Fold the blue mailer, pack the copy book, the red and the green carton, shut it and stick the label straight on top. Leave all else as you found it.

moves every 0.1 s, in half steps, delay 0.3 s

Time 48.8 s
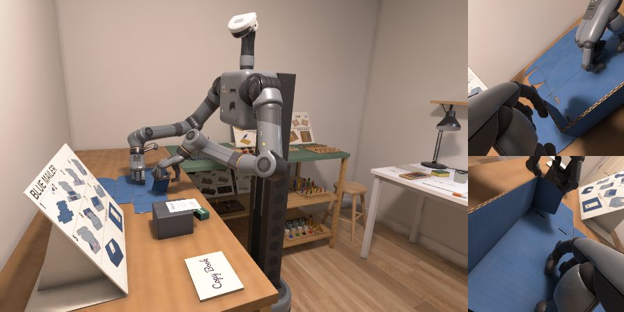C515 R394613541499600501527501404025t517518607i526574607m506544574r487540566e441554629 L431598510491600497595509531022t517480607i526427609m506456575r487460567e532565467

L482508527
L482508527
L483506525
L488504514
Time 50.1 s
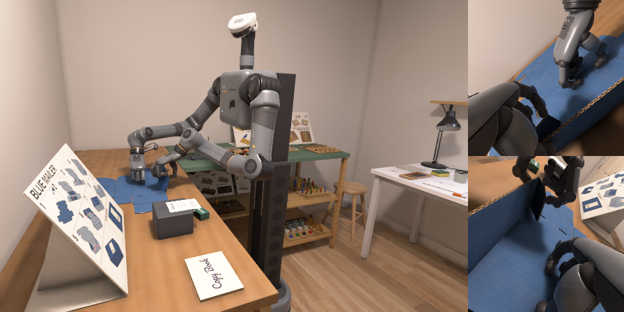C515 R394613541499600501527501404025t517518607i526574607m506544574r487540566e441554629 L426599523491600497595509531020t517478608i526427609m506456575r487460567e523569476

Li500505498m500500497r500500497
L492502497502502498500t500493499i500505499m500500497r500500497
Lt500494499i500504500m500500497r500500497
L492502497t500494499i500504500m500500497r500500497
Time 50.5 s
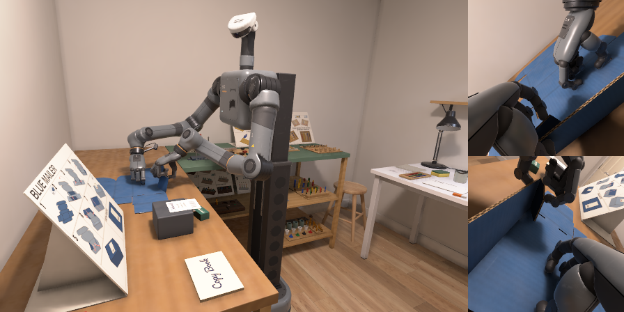C515 R394613541499600501527501404025t517518607i526574607m506544574r487540566e441554629 L425599522491600497595509531013t518475606i526433607m506456572r487460564e522569475

L492502497t500494498i500505499m500500497r500500497
L490502497t500494499i499505499m500500497
Lt500496499m500500497r500499497
Lt500499500i500500501m500500497
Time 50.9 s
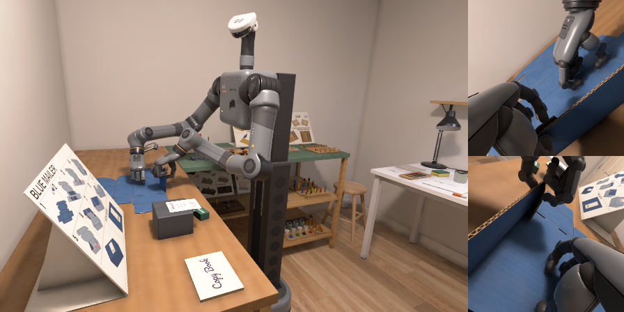C515 R394613541499600501527501404025t517518607i526574607m506544574r487540566e441554629 L425599522492600498595508530006t518469606i525437607m506456569r487460561e522569475

Lt500499500i500500501m500499498
Lr500498499
Lt500498500i500502500
Li500502500r500499500
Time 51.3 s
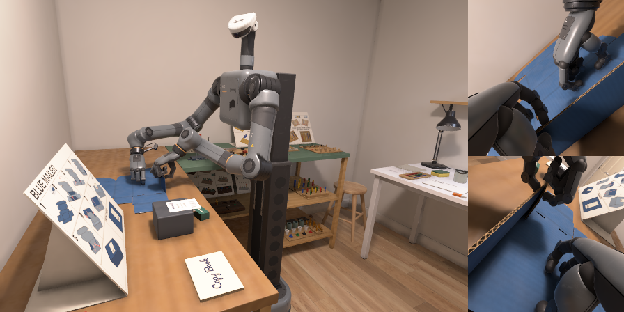C515 R394613541499600501527501404025t517518607i526574607m506544574r487540566e441554629 L424599522492600498595508530002t517467606i525440607m506456565r487459557e521569475

Lt500497500i500502500
Li500502500
Lt500497499
Lt500497499i500502500
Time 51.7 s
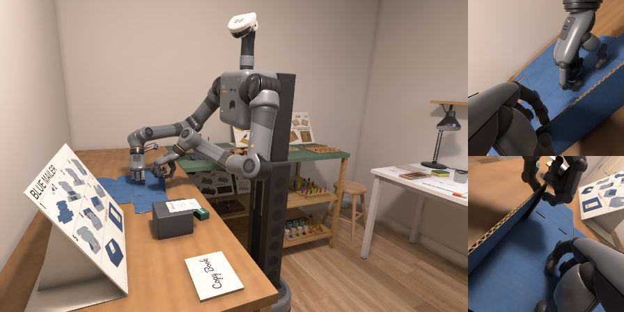C515 R394613541499600501527501404025t517518607i526574607m506544574r487540566e441554629 L424599522492600498595508530002t517467606i525441608m506455564r486457557e521569475

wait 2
Lt500499500i500501500
L493504497498500500500t500500499i500500499
Lt500501500i500499500
Lt500502500i500498500
Lt500503500i500497500
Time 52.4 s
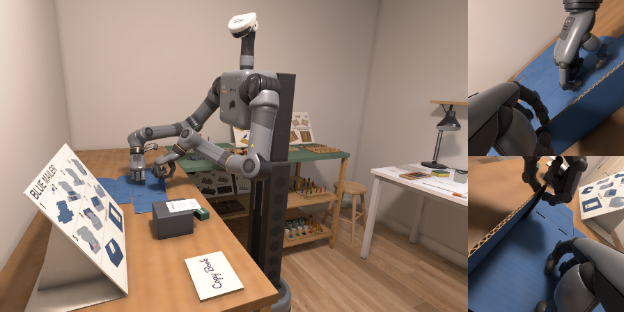C515 R394613541499600501527501404025t517518607i526574607m506544574r487540566e441554629 L424599522492600498595508530001t517466607i525441608m506455564r486457557e521569475

Lt500503500i500497500
L494496499t500510500i501490500m500501504r500501503
L496488499502500498500t501515501i502484500m500500506r500502506
L494482499t501518500i502481500m500500506r500502507
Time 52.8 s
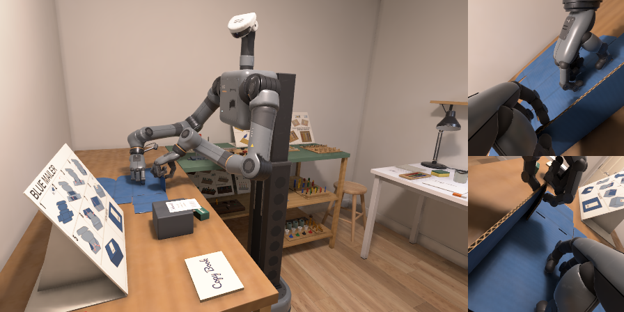C515 R394613541499600501527501404025t517518607i526574607m506544574r487540566e441554629 L424599522492600497595509530005t517468607i525439608m506455564r486457557e521569475

L494482499t500510501i501488500m500500506r500501505
L494482499500500500500t500503500i500498500m500501505r500500504
L494482499t500499500i500503501
L493482497i500504501m500500502r500500502
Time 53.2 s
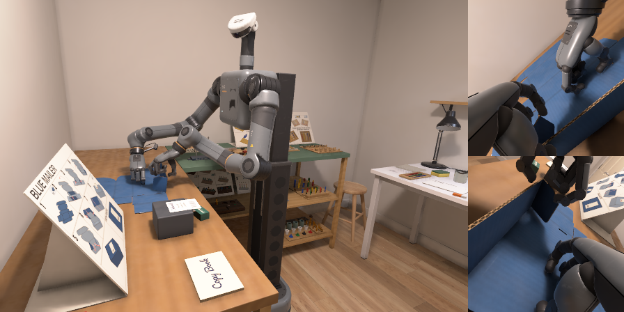C515 R394613541499600501527501404025t517518607i526574607m506544574r487540566e441554629 L424596522492600497595508530029t518484607i527421608m506456570r487459563e521569475

L493484497
L496492499i500501500
hold
hold
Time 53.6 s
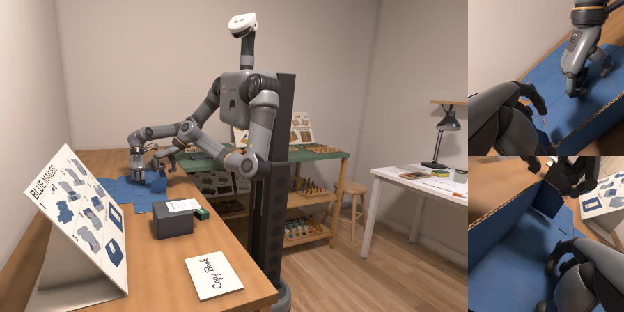C515 R394613541499600501527501404025t517518607i526574607m506544574r487540566e441554629 L424591522492600497595509530029t518485608i527422609m506456575r487459566e519569476

hold
L478492477500528500500
L461482457500556500500
L453484444502568500500e492448402
L451498444504568501500e488438403
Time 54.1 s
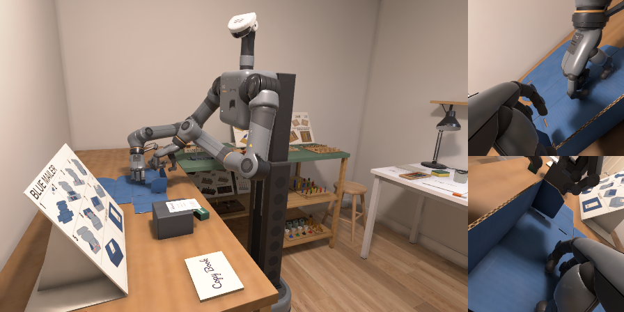C515 R394613541499600501527501404025t517518607i526574607m506544574r487540566e441554629 L424590522492600497595509530028t518485608i527423609m506456575r487460567e519569476

L447512445502568502500
L443524444502568502500
L441534442504568501500
L438542436504568501500
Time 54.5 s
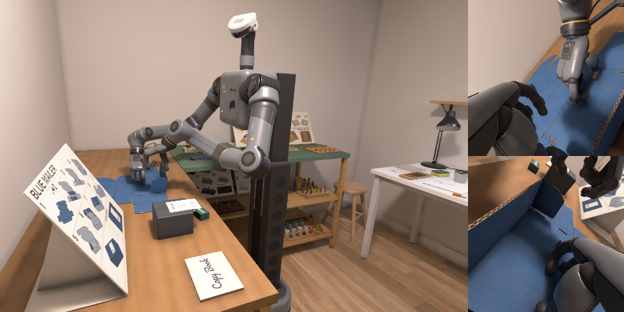C515 R394613541499600501527501404025t517518607i526574607m506544574r487540566e441554629 L417588513491600501599509486028t518484608i527423609m506456575r487460567e517559458

L438546432504566501500
L436546433504562501500e417454500
L441538444502552502500
L454526460502540502500
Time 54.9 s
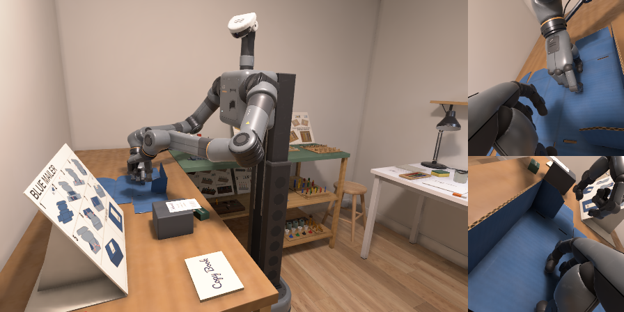C515 R394613541499600501527501404025t517518607i526574607m506544574r487540566e441554629 L406595502492600506579510440028t518484608i527423609m506456575r487459567e507543444

L472514476502522500500
L486508490502508500500
hold
hold
